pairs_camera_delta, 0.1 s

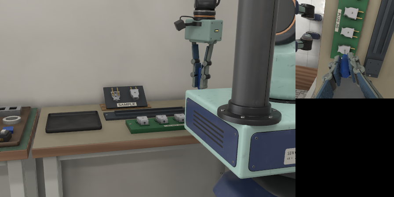R 158 -53 992, -2 97 26, -64 -21 74, 16. Base. Camera 1179, 1 -97 -25

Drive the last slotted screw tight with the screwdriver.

position x=+0 y=+1 z=+0 rotation rx=-0.2 ry=+6.1 rz=+1.5 grip=-16
